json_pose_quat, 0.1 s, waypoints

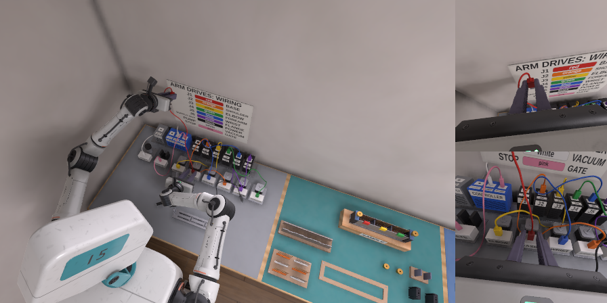R 584 44 69, 81 -1 -59, -1 -100 0, 27. L 750 177 431, 80 -2 -60, -2 -100 0, 17. Base. Camera 92 -298 1274, 49 15 -86, 34 -94 3
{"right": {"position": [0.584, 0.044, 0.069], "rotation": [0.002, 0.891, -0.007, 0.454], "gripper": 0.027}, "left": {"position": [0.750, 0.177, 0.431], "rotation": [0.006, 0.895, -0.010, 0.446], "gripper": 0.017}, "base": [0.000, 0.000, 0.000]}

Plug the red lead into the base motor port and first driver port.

{"right": {"position": [0.575, 0.036, 0.094], "rotation": [0.001, 0.892, -0.008, 0.452]}, "left": {"gripper": 0.000}, "base": [0.000, 0.000, 0.001]}
